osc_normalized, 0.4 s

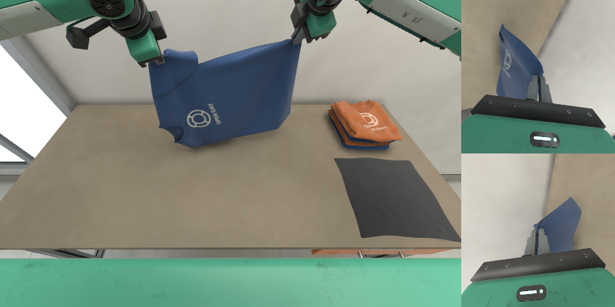R 690 -181 1202, 62 3 -78, -74 -31 -60, 4. L 590 175 1196, 62 2 -78, 74 31 59, 4. Base. Head 0 52. Camera 131 0 1407, 61 0 -79, 0 -100 0

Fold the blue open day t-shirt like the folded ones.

[-0.070, -0.151, -0.115, 0.055, 0.032, -0.097, 0.88, 0.054, -0.129, 0.026, 0.058, 0.041, -0.098, 0.89, 0.000, 0.000, 0.000, 0.000, 0.000]
